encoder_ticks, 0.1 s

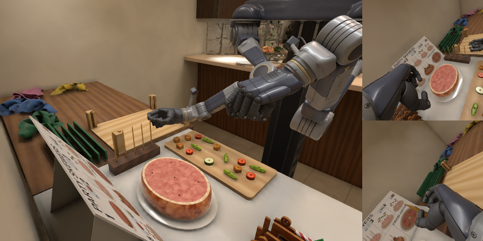R joints -49 62 138 93 66 -60 -47, 546 -273 141, 95 30 -3, 30 -95 0, 10, tips 17 29 106, 18 64 108, 6 43 74, -10 40 66, -21 39 60. L joints -6 48 13 93 26 -105 -23, 560 108 283, 4 -24 -97, -81 56 -18, 17, tips 17 -24 106, 17 -68 108, 6 -44 74, -10 -40 66, -21 -39 60. Torso joints 620. Base. Camera 965 328 489, -62 -66 -43, -73 68 1
1489,2757,3617,3106,2795,1363,1515,10,17,29,106,18,64,108,6,43,74,-10,40,66,-21,39,60,1975,2593,2201,3103,2348,858,1788,17,17,-24,106,17,-68,108,6,-44,74,-10,-40,66,-21,-39,60,620,0,0,2048

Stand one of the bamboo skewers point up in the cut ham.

1479,2736,3630,3051,2893,1371,1458,8,16,29,106,18,62,107,6,43,75,-10,40,66,-20,38,60,1977,2592,2202,3101,2350,857,1785,18,17,-24,107,17,-68,108,6,-43,75,-10,-40,66,-21,-39,60,619,0,0,2048
